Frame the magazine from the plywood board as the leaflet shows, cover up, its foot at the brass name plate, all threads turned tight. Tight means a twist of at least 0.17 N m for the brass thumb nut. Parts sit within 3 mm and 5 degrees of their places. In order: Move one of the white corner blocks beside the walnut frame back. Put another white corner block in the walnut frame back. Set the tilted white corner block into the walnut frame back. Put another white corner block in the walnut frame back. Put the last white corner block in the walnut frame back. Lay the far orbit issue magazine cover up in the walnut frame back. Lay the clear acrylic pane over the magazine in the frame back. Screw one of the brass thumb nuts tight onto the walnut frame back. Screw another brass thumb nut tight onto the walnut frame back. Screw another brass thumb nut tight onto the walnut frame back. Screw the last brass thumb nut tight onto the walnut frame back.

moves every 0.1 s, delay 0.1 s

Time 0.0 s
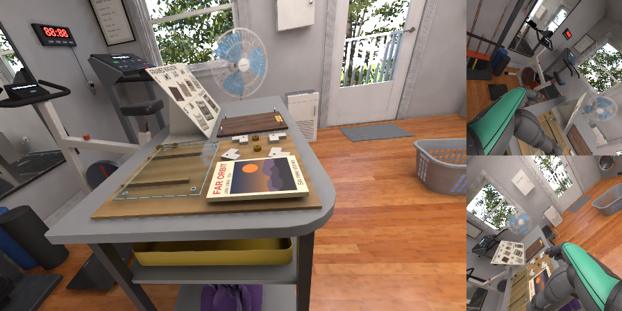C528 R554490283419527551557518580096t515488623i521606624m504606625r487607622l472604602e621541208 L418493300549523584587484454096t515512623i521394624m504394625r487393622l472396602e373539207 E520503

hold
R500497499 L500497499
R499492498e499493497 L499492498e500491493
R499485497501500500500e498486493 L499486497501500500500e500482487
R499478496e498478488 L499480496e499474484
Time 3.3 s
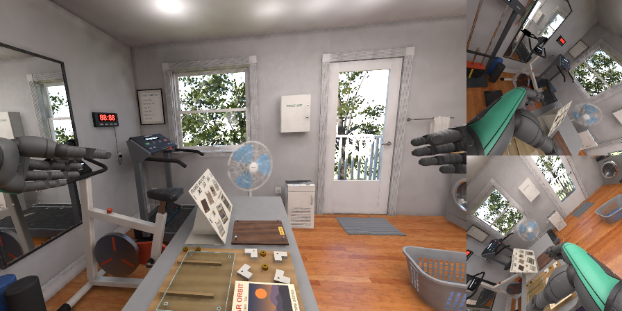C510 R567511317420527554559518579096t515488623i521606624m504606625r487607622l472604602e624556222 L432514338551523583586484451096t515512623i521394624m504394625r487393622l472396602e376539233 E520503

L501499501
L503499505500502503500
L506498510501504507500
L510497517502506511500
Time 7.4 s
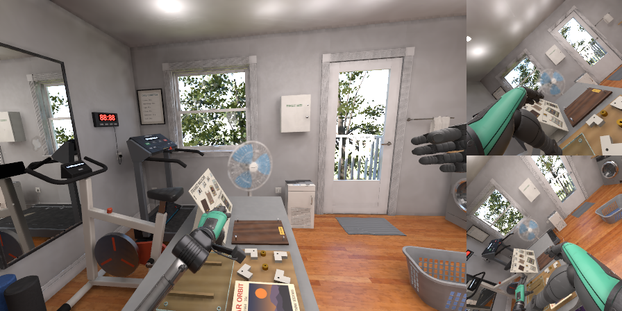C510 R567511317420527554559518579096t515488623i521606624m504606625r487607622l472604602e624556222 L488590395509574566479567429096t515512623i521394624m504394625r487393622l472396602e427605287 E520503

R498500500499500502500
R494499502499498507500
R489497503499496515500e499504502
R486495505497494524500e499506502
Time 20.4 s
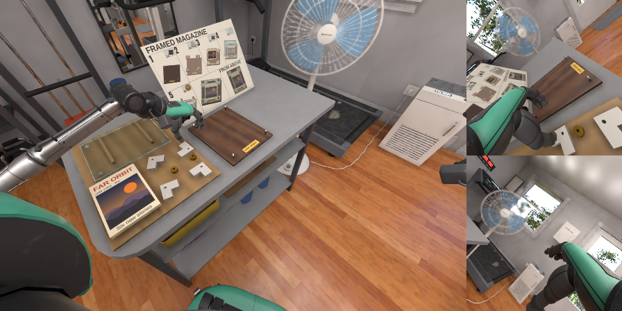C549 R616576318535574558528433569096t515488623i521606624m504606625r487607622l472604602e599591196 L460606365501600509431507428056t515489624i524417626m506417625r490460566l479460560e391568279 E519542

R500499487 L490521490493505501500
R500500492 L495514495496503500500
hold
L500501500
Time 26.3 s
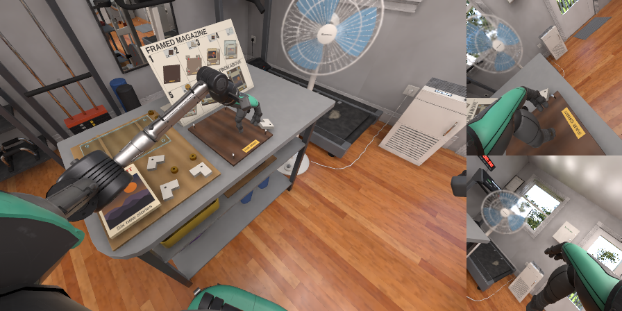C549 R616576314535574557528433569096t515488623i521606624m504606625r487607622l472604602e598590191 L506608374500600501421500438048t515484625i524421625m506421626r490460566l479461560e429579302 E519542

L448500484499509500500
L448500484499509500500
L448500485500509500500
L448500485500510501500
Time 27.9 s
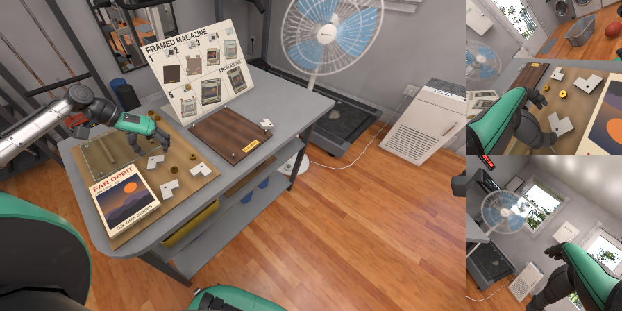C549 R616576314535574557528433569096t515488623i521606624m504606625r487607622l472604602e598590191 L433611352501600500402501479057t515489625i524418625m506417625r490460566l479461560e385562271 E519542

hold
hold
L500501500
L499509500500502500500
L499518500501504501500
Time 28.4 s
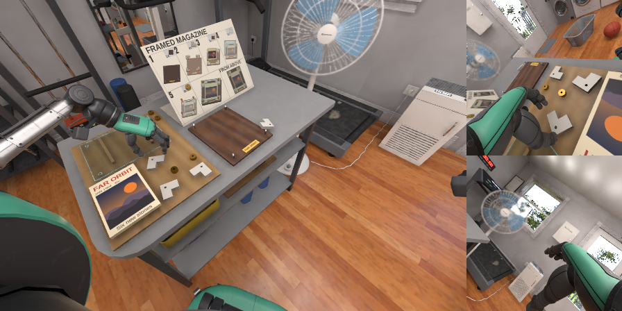C549 R616576314535574557528433569096t515488623i521606624m504606625r487607622l472604602e598590191 L432611352500600500402500479057t515489625i524418625m506417625r490460566l479461560e385562271 E519542

L499520500
L499517500500502500500
L499512500
L500509500500500500500
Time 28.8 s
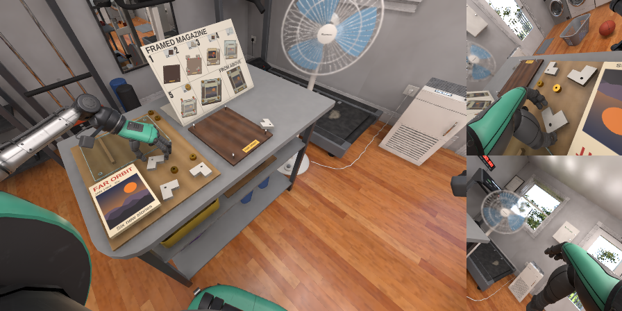C549 R616576314535574557528433569096t515488623i521606624m504606625r487607622l472604602e598590191 L432619352499600500401499483057t515489625i524418625m506417625r490460566l479461560e386564271 E519542

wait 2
L500501500
Lt500500499
hold
L500503500
L500504500
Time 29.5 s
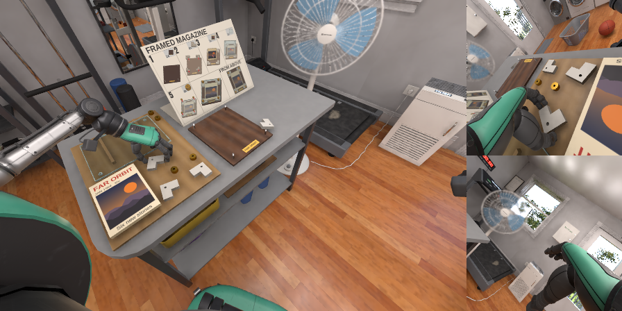C549 R616576314535574557528433569096t515488623i521606624m504606625r487607622l472604602e598590191 L432621352500600500401500483057t515489624i524418625m506418625r490460566l479461560e387565272 E519542

hold
Li500499500m500499500
hold
L499504500t499500500m500498500
Lt500497501i500503501m500502501
L500502500t500494500i500505500m500504500
L500500500m500505500
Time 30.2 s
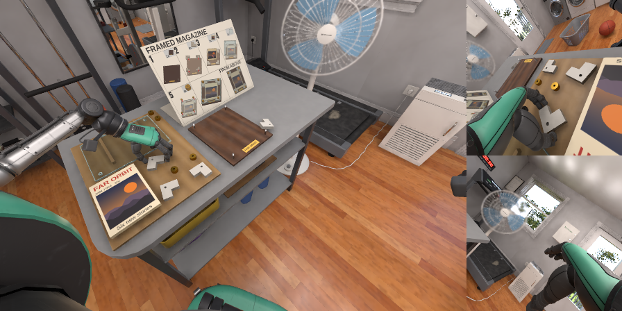C549 R616576314535574557528433569096t515488623i521606624m504606625r487607622l472604602e598590191 L432621352500600500401500483056t515489624i524418625m506418625r490460566l479461560e387566272 E519542

Lt500495500i500505500m500505500
Lt500501500i500505500m500500501
L500500500t500496500i500502500m500502500
Lt500486498i499505499m500506498r500500497l500499498
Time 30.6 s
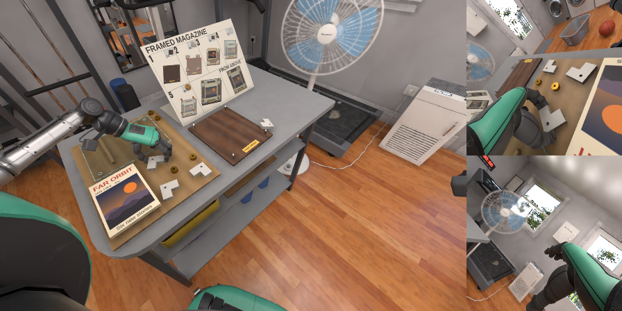C549 R616576314535574557528433569096t515488623i521606624m504606625r487607622l472604602e598590191 L432621352500600500401500483050t515486624i524422626m506421626r490460566l479461560e387566272 E519542

Lt501478496i499508498m500510497l501500497
L500498500t502478496i499510498r500500497l501500497
L500485500t502478496i499511499m500511498r500500497l501500497
L502471502500499500500r500500497e495486503
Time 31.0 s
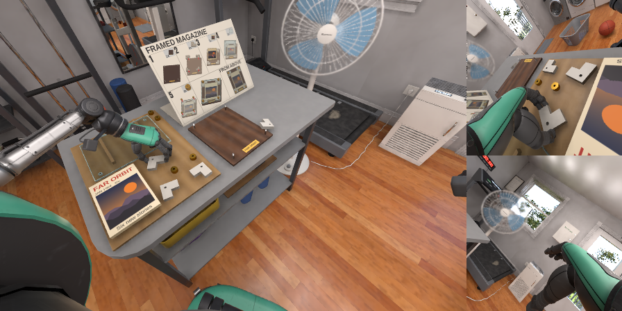C549 R616576314535574557528433569096t515488623i521606624m504606625r487607622l472604602e598590191 L432621352499600500401499483047t515484624i524422625m506422625r490460563l479461557e387565272 E519542

L510467513500495500500r500500497l500500498
L518473526500489500500i499511498r500499497l500500498
L524484536500485500500
L527493540500483500500r500499498l500499498
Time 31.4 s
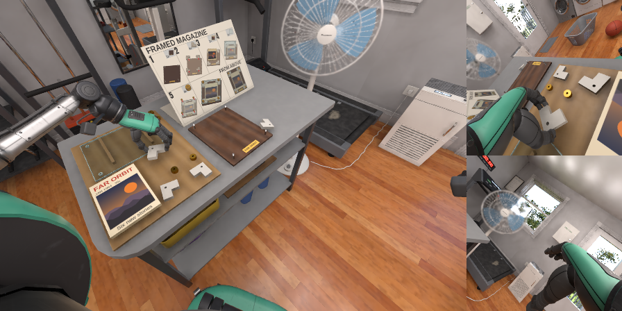C549 R616576314535574557528433569096t515488623i521606624m504606625r487607622l472604602e598590191 L436610358499600500403499476046t515484624i524423625m507422625r490460559l479461554e387561276 E519542

L530498541501483499500
L530499542501483499500
L530500542501483500500m499511497r500499498l500499499
L529500541501483500500
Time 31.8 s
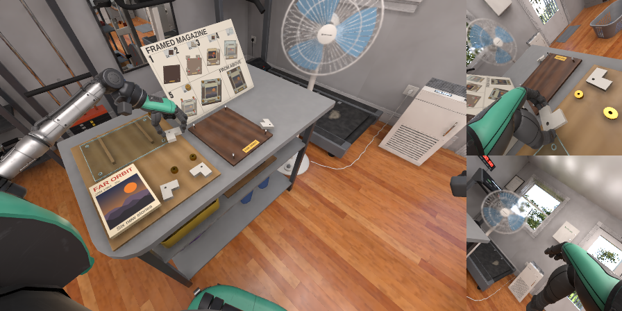C549 R616576314535574557528433569096t515488623i521606624m504606625r487607622l472604602e598590191 L447608374500600499411499454046t515484624i524423625m507422625r490459558l479460552e397567287 E519542

L528500539502484500500
L524502534502485500500r499499499l500499499
L518506525501489500500
L511510515501493500500
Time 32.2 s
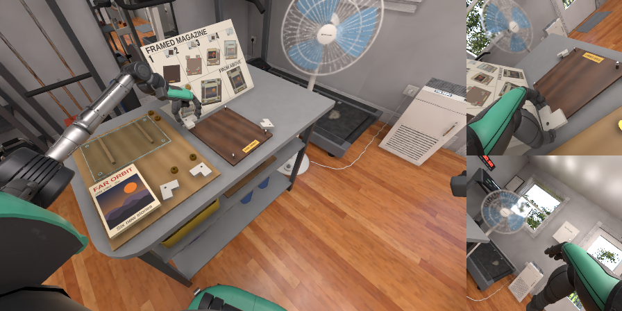C549 R616576314535574557528433569096t515488623i521606624m504606625r487607622l472604602e598590191 L458608390500600500424500435046t515484624i524423625m506423625r490458556l478459551e410570298 E519542

L505508507
hold
L500500500
hold
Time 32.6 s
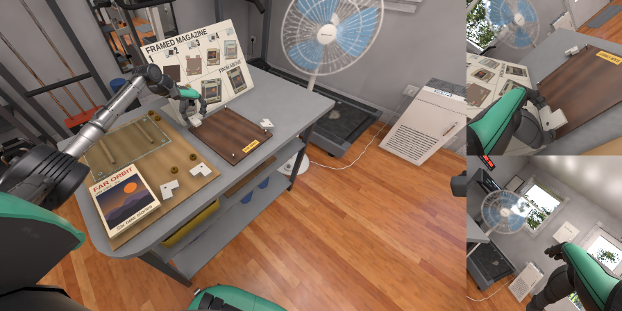C549 R616576314535574557528433569096t515488623i521606624m504606625r487607622l472604602e598590191 L461611394500600500428500431046t515484624i524423625m506423625r490457556l478458551e414571300 E519542

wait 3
L499504501499499500500
L499508501498499501500
L500509501
L500507501
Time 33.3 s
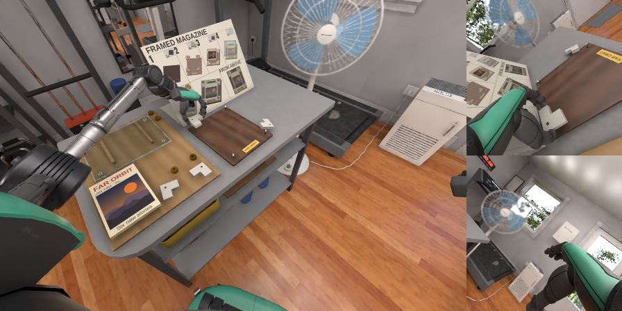C549 R616576314535574557528433569096t515488623i521606624m504606625r487607622l472604602e598590191 L461613394499600499429499430046t515484624i524423625m506423625r490457556l478458551e415571301 E519542

L500505500
L500504499
L500503500
L500501500
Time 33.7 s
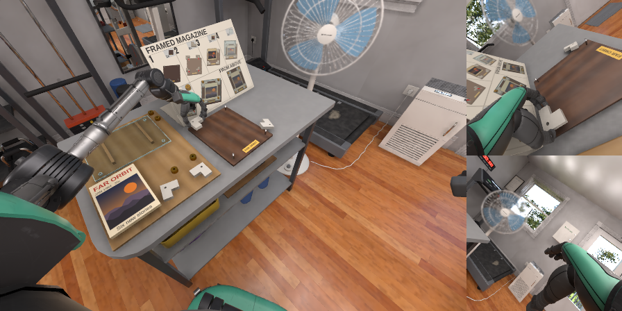C549 R616576314535574557528433569096t515488623i521606624m504606625r487607622l472604602e598590191 L461615394499600499429498430046t515484624i524423625m506423625r490457556l478458551e415572301 E519542

hold
hold
L500501500
L501502500
L500502500
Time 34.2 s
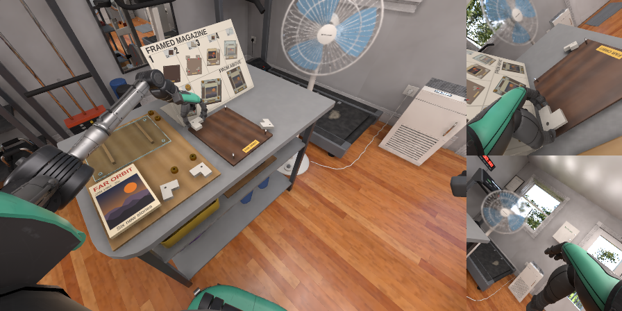C549 R616576314535574557528433569096t515488623i521606624m504606625r487607622l472604602e598590191 L461616394499600499429498430046t515484624i524423625m506423625r490457556l478458551e416572301 E519542

L499501500
hold
L500500499
hold
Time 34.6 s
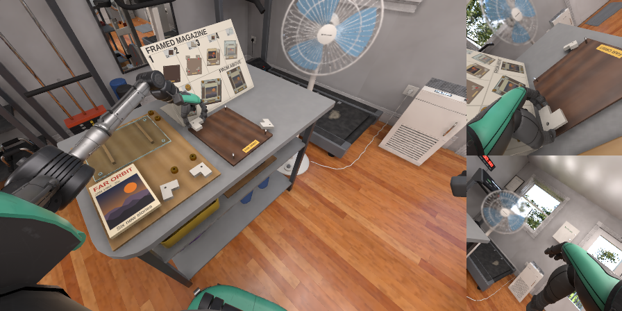C549 R616576314535574557528433569096t515488623i521606624m504606625r487607622l472604602e598590191 L461616394499600499429498430046t515484624i524423625m506423625r490457556l478458551e416572301 E519542

L501500500
L500501500
L500502500
L499502500
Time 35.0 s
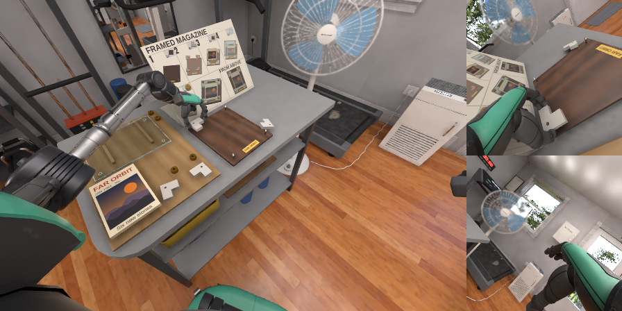C549 R616576314535574557528433569096t515488623i521606624m504606625r487607622l472604602e598590191 L461617394499600499429498430046t515484624i524423625m506423625r490457556l478458551e416572301 E519542

hold
hold
hold
L500503500
L500507500
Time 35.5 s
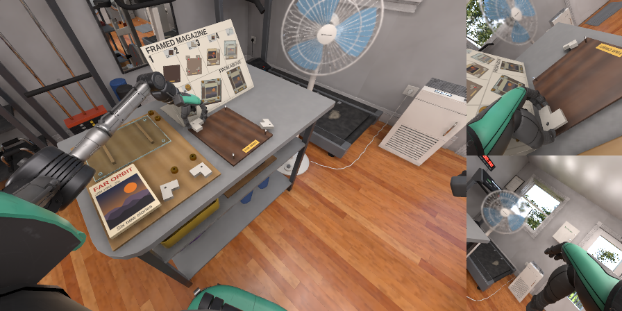C549 R616576314535574557528433569096t515488623i521606624m504606625r487607622l472604602e598590191 L461617394499600499429498430046t515484624i524423625m506423625r490457556l478458551e416573300 E519542

L500508499
L500506499
L500503500
hold
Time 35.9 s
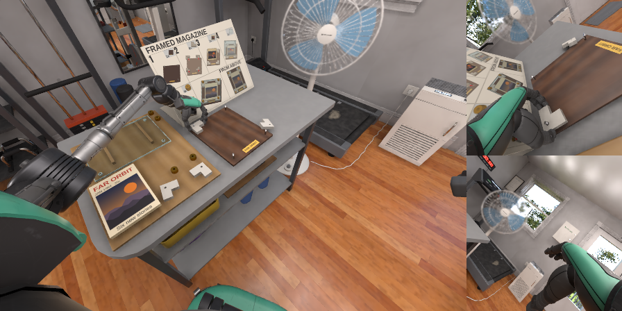C549 R616576314535574557528433569096t515488623i521606624m504606625r487607622l472604602e598590191 L461620394499600499429498430046t515484624i524423625m506423625r490457556l478458551e416573300 E519542

hold
hold
Lt500489498i499505499m500505499
Lt500499500i500499500m500500501
Lt500501500m500499500
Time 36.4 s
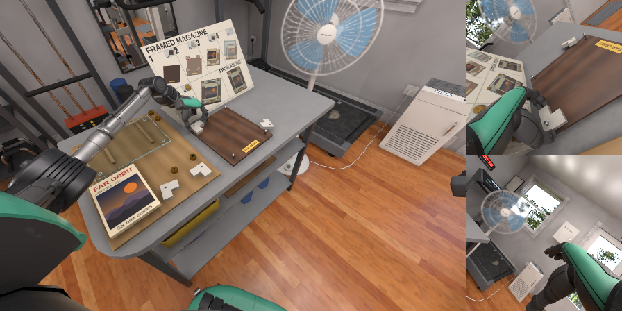C549 R616576314535574557528433569096t515488623i521606624m504606625r487607622l472604602e598590191 L461620394499600499429499430047t515484624i524422625m506422625r490457556l478458551e416573300 E519542

Lt500501500i500499500m500498500
Lt500501500i500498500m500498500
Lt500502500i500497500m500497500
Lt500504500i500495500m500495500
Lt500503500m500495500
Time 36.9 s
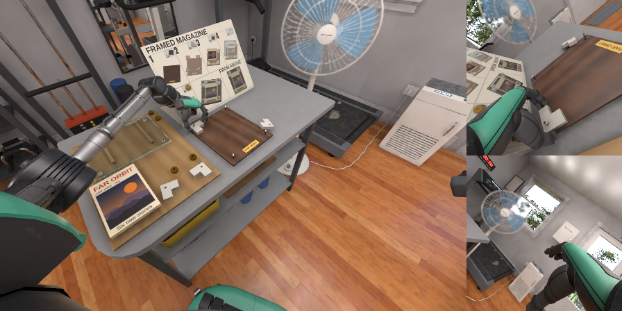C549 R616576314535574557528433569096t515488623i521606624m504606625r487607622l472604602e598590191 L461620394499600499429498430054t515488624i524419625m506419625r490457556l478458551e416573300 E519542

Li500496500m500496500
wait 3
L500500500m500499501
L500499500
L500496500i500501501
